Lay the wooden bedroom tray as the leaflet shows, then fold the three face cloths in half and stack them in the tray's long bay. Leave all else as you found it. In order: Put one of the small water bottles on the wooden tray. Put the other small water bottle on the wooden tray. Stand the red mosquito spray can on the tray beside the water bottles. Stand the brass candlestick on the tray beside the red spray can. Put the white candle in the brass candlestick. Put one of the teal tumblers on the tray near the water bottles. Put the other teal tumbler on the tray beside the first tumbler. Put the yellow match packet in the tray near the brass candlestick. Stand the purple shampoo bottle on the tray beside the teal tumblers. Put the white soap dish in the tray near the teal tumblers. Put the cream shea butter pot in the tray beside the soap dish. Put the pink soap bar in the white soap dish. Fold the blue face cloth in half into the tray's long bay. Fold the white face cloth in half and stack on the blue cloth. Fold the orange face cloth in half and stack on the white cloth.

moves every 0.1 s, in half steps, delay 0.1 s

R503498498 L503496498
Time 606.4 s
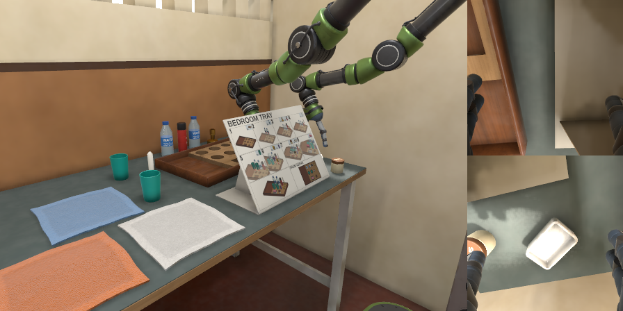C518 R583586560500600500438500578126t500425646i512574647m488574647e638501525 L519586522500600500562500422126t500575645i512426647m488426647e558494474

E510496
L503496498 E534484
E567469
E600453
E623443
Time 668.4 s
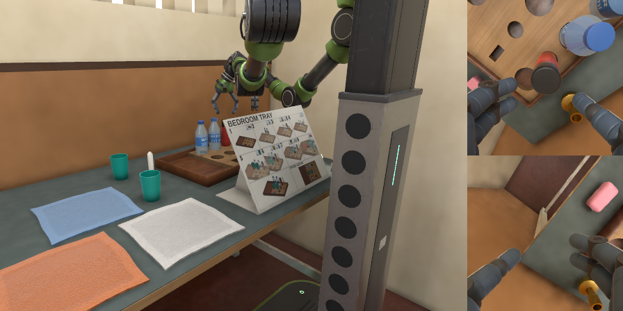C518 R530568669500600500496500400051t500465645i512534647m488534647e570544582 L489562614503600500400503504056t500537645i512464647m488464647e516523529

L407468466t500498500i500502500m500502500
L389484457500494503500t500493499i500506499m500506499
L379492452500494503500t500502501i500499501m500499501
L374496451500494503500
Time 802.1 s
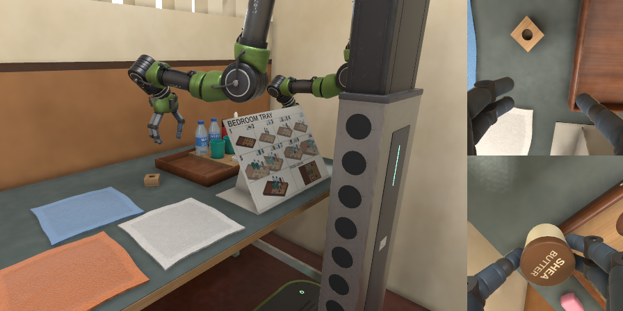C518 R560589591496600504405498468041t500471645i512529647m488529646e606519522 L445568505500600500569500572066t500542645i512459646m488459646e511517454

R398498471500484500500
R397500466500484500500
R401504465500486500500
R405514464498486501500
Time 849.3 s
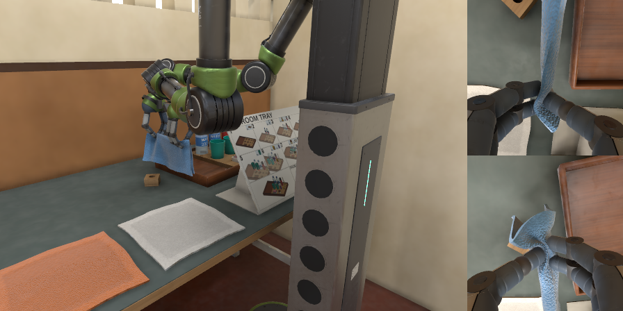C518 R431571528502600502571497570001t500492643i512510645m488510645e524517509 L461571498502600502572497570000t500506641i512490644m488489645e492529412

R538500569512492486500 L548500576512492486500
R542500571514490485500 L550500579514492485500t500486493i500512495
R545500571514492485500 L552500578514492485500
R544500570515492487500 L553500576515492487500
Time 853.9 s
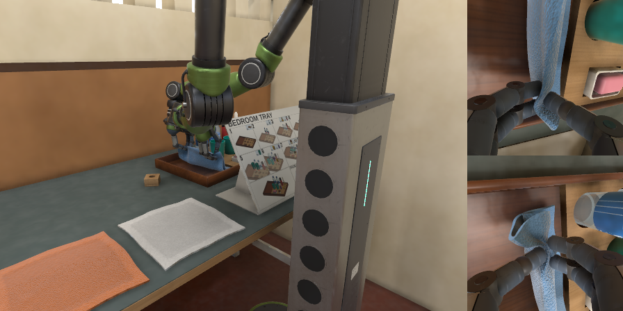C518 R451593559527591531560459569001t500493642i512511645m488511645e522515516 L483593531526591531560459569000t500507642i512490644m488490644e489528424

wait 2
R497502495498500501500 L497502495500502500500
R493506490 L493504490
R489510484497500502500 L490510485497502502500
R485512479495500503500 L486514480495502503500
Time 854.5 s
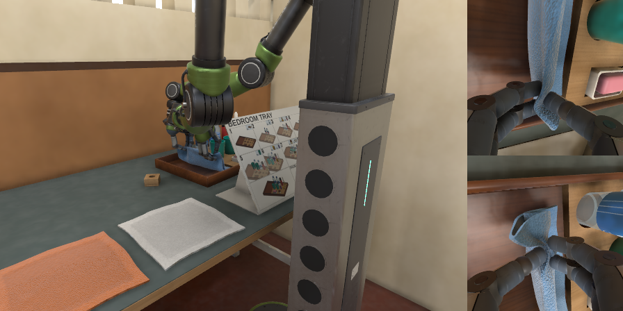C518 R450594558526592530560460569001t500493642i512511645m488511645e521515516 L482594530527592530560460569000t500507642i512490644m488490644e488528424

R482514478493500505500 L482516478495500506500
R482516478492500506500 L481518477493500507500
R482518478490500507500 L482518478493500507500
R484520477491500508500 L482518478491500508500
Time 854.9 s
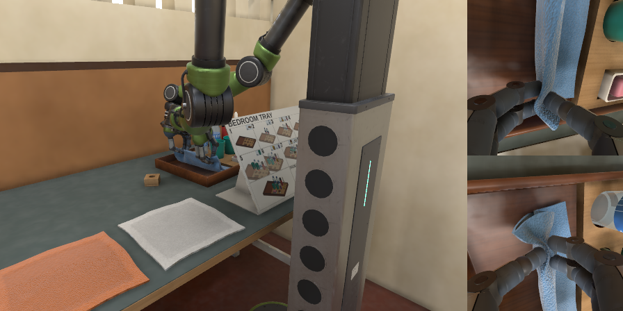C518 R447597554524594526561465571001t500493642i512511645m488511645e520513516 L479597527523594526562465570000t500507642i512490644m488490644e488528423

R482520478490500510500 L484520480490500510500
R485520479490500510500 L484520480490500510500
R484520480488500511500 L484522480488500511500
R486520480486500512500 L485522481486500512500
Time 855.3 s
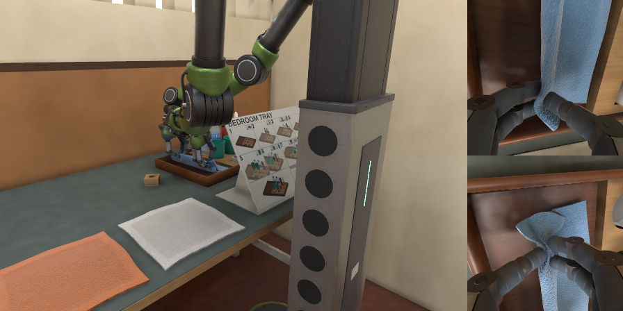C518 R444601551519596521563472573001t500493642i512511645m488511645e518512517 L476601524519596521563472572000t500506642i512490644m488490644e488528423

R489518484488500511500 L489518484488500511500
R493514486490500510500 L493514486490500510500
R496510491 L496510491i500513495m500513495
hold
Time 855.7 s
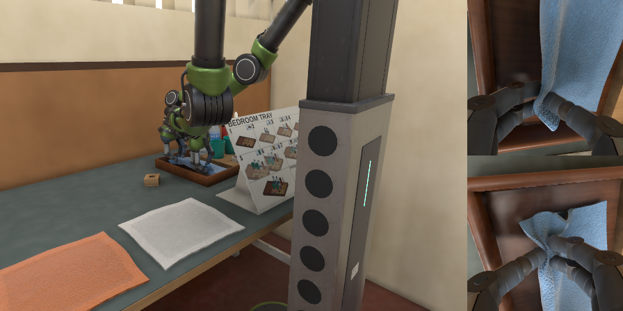C518 R443603549514598516564479574001t500493643i512511645m488511645e518512517 L474603522514598516564479574000t500506642i512490644m488490645e488528423

hold
hold
Lt500485493
hold
hold
Lt500485492i500514494m500514494
hold
R500498497
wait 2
R500496497500500503500t500514493i500487494m500487494 L499498496498500501500t500487493i500512495m500512495
R499496496498500504500t500505498i500494498m500494498 L497496492497500502500t500496498i500505498m500505498
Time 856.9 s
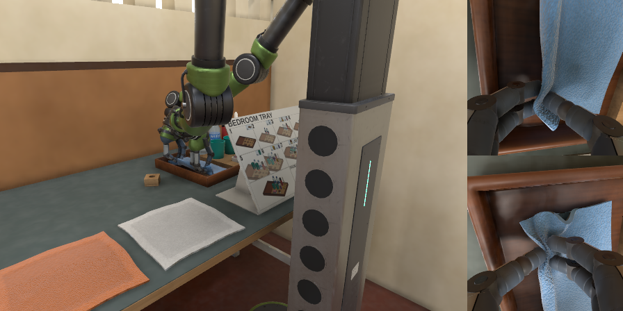C518 R442603549514598515564479574001t500493643i512511645m488511645e518512518 L474603522514598516564479574000t500506642i512490645m488489645e488528424

R498494494495500506500t500494502i500502501m500502501 L496494491493500505500t500507502i500497501m500497501
R497494492493500507500t500489503i500506501m500506501 L496494491493500507500t500512504i500493502m500493502
R497492492490500510500t500488503i500507501m500507501 L497492492490500510500t500513504i500492502m500493502
R497492492488500511500t500491502 L495492493488500511500t500510502i500493501m500494501
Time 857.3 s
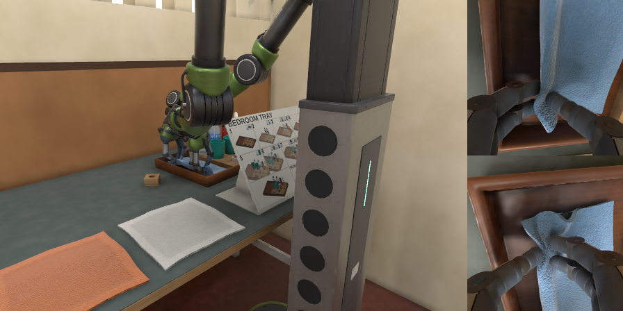C518 R441603548510599512565484574014t500484645i512515646m488515646e519513518 L473603520511599512565484574014t500516645i512485646m488485647e488528423

R497490492485500513500t500495500i500505500m500505500 L495490493485500513500i500495500m500495500
R497490492483500514500t500497500i500504500m500504500 L495490493481500515500
R495488493481500518500t500497500i500504500m500505500 L495490493481500518500t500503500i500496500m500496500
R494490492481500518500t500497500i500504500m500504500 L497490492481500518500t500503500i500496500m500496500
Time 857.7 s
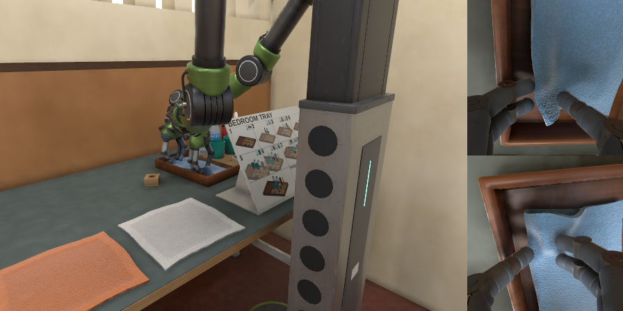C518 R441601547503600504566495575025t500478646i512520647m488520647e521514518 L472602519503600503566495575024t500522646i512480647m488480647e488528425

R496490491479500519500t500495500i500505500m500505500 L494490492481500518500t500505500i500495500m500495500
R496494491480500516500 L494492492483500517500
L495494493486500512500
Rt500499500i500501500
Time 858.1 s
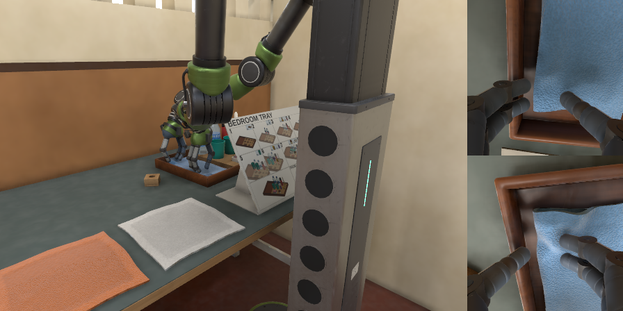C518 R440600546495600494565507575033t500475646i512525647m488524647e523514520 L471600518495600495566507575033t500526646i512476647m488476647e489527427

hold
L500500497498500501500
R500496497t500498500
hold
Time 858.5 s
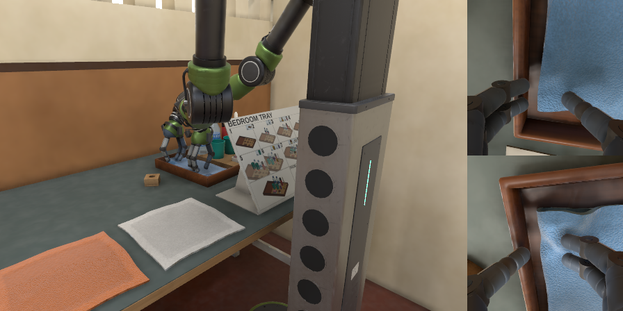C518 R439600545493599492565510575033t500475645i512525647m488525647e523514520 L471600518493599492565510575034t500526646i512475647m488475647e489527428

L502498499
R500496497t500495500i500504500m500504500 L502496499t500504500i500496500m500496500
R500484497t500490500i500510500m500510500 L501482494502500499500t500510500i500489500m500490500
R498468494503500498500i500510500m500510500 L499466491503502498500i500490500m500490500
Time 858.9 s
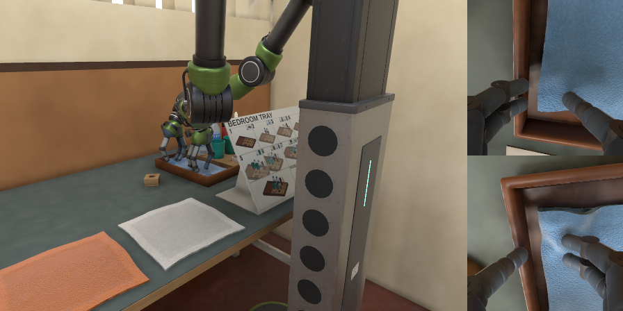C518 R439600545493599492565510575042t500470645i512528647m488528647e523514520 L471600518493599492566510575041t500530646i512472647m488472647e489527427

R495454489505502497500 L495454482505502497500
R491446480507504495500 L488448476507502495500
R486448469507504495500 L482450464507504493500
R483454458507504495500 L475456454507504493500
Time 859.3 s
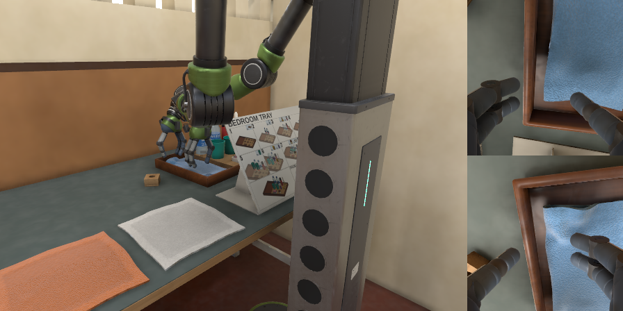C518 R438592542496600496567506574054t500464645i512535647m488535647e525516517 L469592514496600496567506574054t500536646i512465647m488465647e489528423

R477462446505506494500 L469462441505506494500
R470468436505508494500 L464468427505508497500
R466474424505508494500 L458474415505508497500
R465480415505508497500 L455480404503508498500
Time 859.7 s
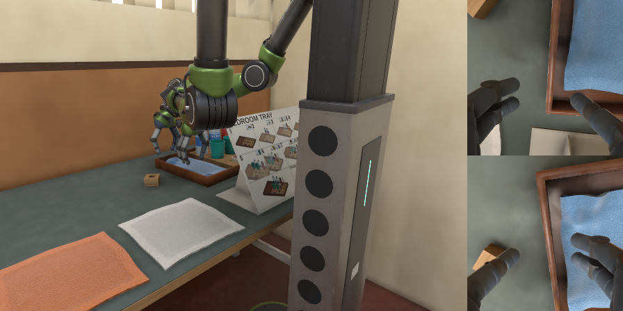C518 R434588535498600498569502572055t500464645i512535647m488535647e524517513 L464588505498600499569502572054t500536646i512465647m488465647e491529415

R468486420503508498500 L458488412502508496500
R472490432 L466492426
R484496455 L480496453
R491498477500502500500 L489498474500502500500
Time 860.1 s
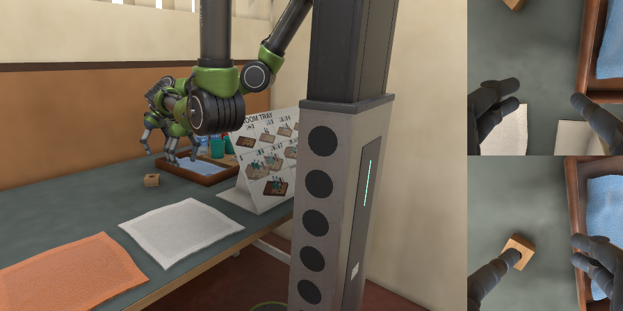C518 R429586524499600500572500570055t500464645i512535647m488535647e523517508 L459586493500600500572500570054t500536646i512465647m488465647e494529409

hold
R500498497
hold
hold
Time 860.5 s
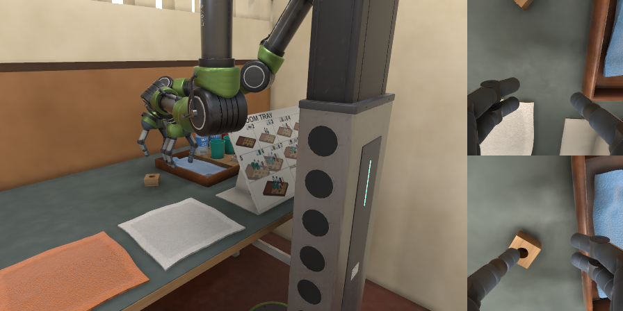C518 R428586523500600500572500569055t500464645i512535647m488535647e523517508 L458586492500600500572500569054t500536646i512465647m488465647e495529409

B499501500
B495504500
B487509500
B476515500
B466521500
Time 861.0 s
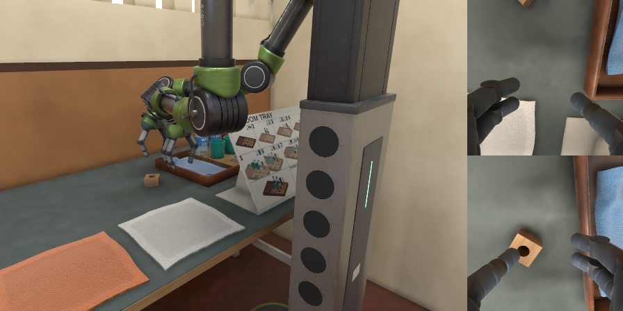C518 R429587520500600499572501569055t500464645i512535647m488535647e525517502 L459586489500600500572500569054t500536646i512465647m488465647e497529403

B457527500
B451531499
B446534499
B443535499
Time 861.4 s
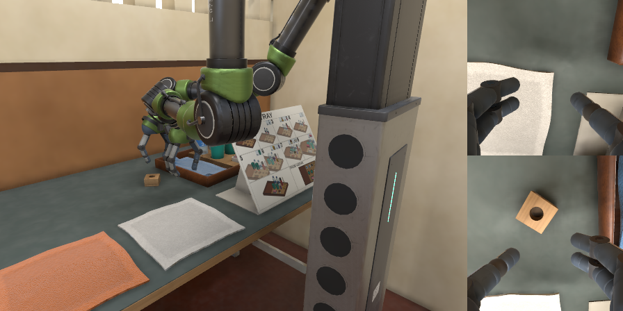C518 R436586498500600500572500569055t500464645i512535647m488535647e532517480 L466586467500600500572500569054t500536646i512465647m488465647e503529381

B441536500
B442536500
B445535500
B450532499
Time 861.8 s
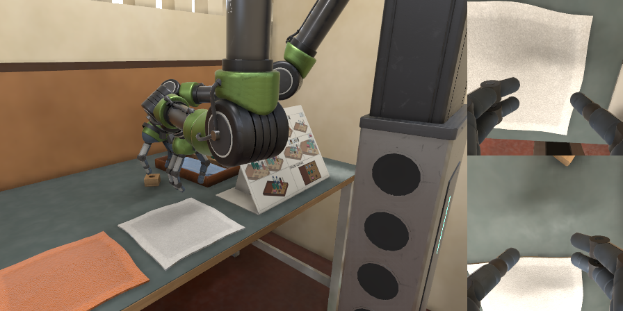C518 R446586468500600500572500569055t500464645i512535647m488535647e540517453 L475586437500600500572500569054t500536646i512465647m488465647e512529354

L501500502 B456528499
B463523500
B472517500
B482511500
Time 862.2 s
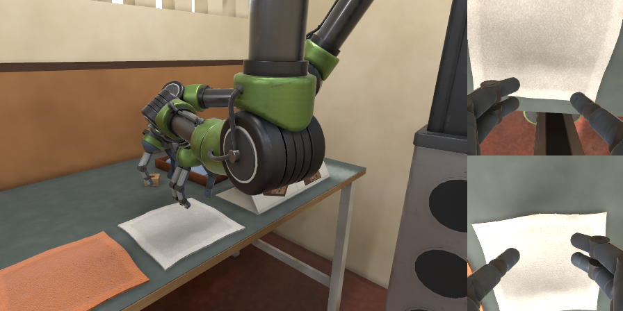C518 R451586449500600500572500569055t500464645i512535647m488535647e545517435 L481586418500600500572500569054t500536646i512465647m488465647e517529336

B492505500
hold
hold
hold
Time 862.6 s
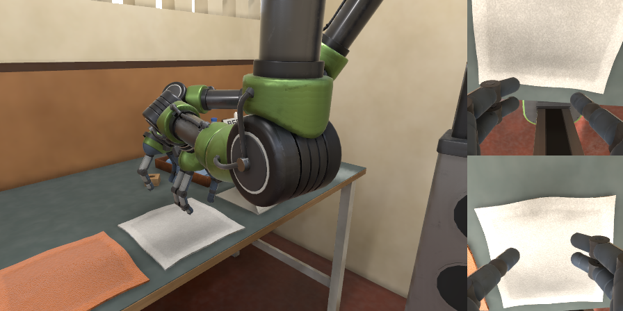C518 R452586448500600500572500569055t500464645i512535647m488535647e546517433 L481586417500600500572500569054t500536646i512465647m488465647e518529334

hold
hold
hold
hold
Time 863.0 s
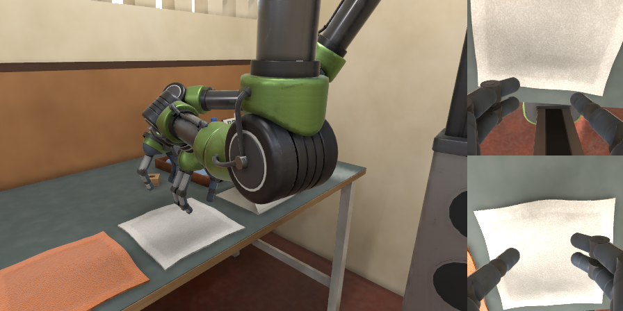C518 R452586447500600500572500569055t500464645i512535647m488535647e546517432 L481586417500600500572500569054t500536646i512465647m488465647e518529333

hold
hold
R503510500 L503510500
R503522500 L503522500
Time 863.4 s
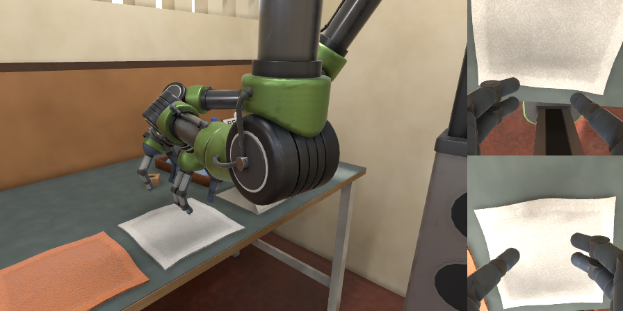C518 R452586448500600500572500569055t500464645i512535647m488535647e546517432 L481586417500600500572500569054t500536646i512465647m488465647e518529334

R504540499 L504540499
R503554500 L503554500
R502564503 L501564502
R502568503 L501568502
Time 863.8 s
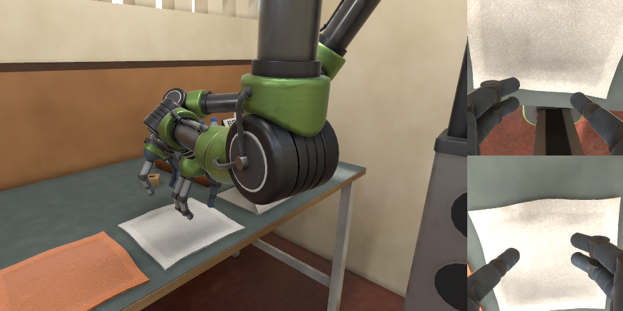C518 R452594448500600500572500569055t500464645i512535647m488535647e544516433 L481594417500600500572500569054t500536646i512465647m488465647e517529334

R501568502 L500568500
R503566500 L502568499
R502556499 L502558499
R502544499 L502546499
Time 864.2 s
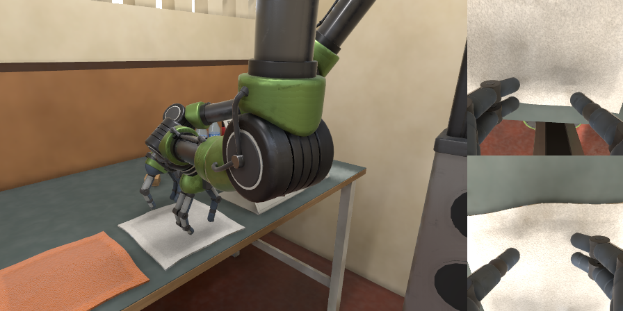C518 R452604448500600500572500569055t500464645i512535647m488535647e540513435 L481604417500600500572500569054t500536646i512465647m488465647e516529336

R502526499
L502514499
R502504499500502500500 L502504499
hold
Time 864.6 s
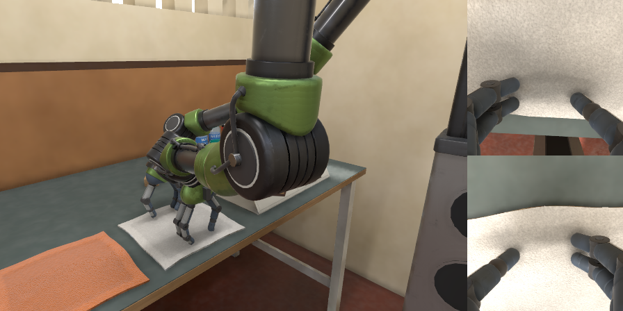C518 R452608448500600500572500569055t500464645i512535647m488535647e537511436 L481608417500600500572500569054t500536646i512465647m488465647e516529336

hold
hold
hold
R504502499 L502504499
R504506499 L502508499
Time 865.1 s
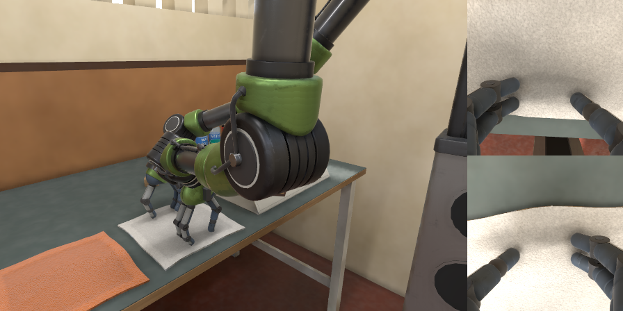C518 R452608448500600500573500569055t500464645i512535647m488535647e537511436 L481608417500600500572500569054t500536646i512465647m488465647e516529336

R504508499 L502510499
R502508499 L502508499
R502508499 L500508500
R502508499 L502508499
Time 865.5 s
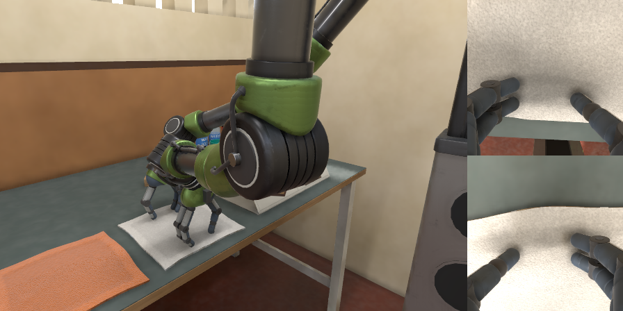C518 R452609448500600500573500569055t500464645i512535647m488535647e536510436 L481609417500600500572500569054t500536646i512465646m488465647e516529336

hold
R503506500
Li500499500
R503504500t500499500
Lt500501499
hold
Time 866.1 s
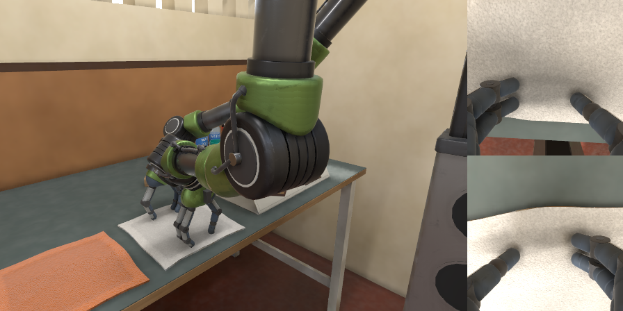C518 R452609448500600500573500569055t500464645i512535646m488536646e535509436 L481609417500600500572500569054t500536645i512465646m488465646e515529337

Rt500499501 Li500499501
Lt500501500m500499500
hold
Rt500505499i500496500m500496500 Lt500495500i500504500m500504500
Rt500510498i500492499m500492499 Lt500489499i500508499m500508499
Rt500512498i500490499m500491499 Lt500486497i500511498m500511498
R502502499t500513497i500488498m500489498 L503504500t500485497i500513498m500514498
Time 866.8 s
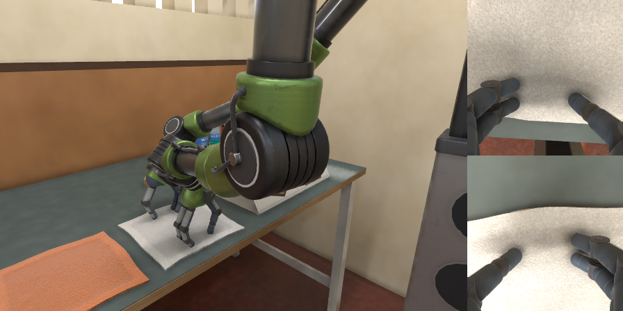C518 R452609448500600500573500569046t500471644i512534646m488534646e535509436 L481609417499600500572501569045t500529644i512467646m488467646e516529337

Rt500510497i500487498m500488498 L503504500i500513498m500513498
Rt500506499m500490499 Li500510499m500509499
Rt500502501i500493500 Lt500499501i500506500m500506500
R503502498t500499502i500496501m500496501 L504504499t500502502m500503501
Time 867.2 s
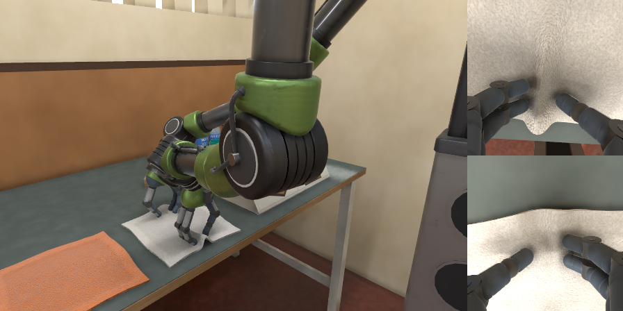C518 R452609448500600500573500569029t500479643i512525645m488526645e535510436 L481609417500600500572500569027t500520642i512475645m488476645e515529337

Rt500498502i500498501m500497501 Lt500503502i500502501m500502501
hold
Rt500498501 Lt500503501
Rm500498500 Li500502500m500501500
Rt500497500i500500501m500499500 Lt500504501i500501500m500500501
Rt500495501i500502501m500501501 Lt500505502i500499501m500498501
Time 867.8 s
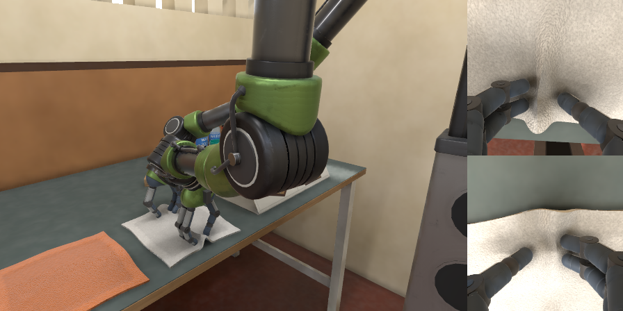C518 R452609448500600500573500569031t500477644i512524646m488525646e535509436 L481609417500600500572500569030t500523644i512475646m488476646e515529337

Rt500494501i500503501m500502501 Lt500506502i500497501m500497501
Rt500494501m500503500
Rt500495501i500503501 Lt500505501i500497501m500496501
R503504498t500496501i500504501 Lt500506501i500497501
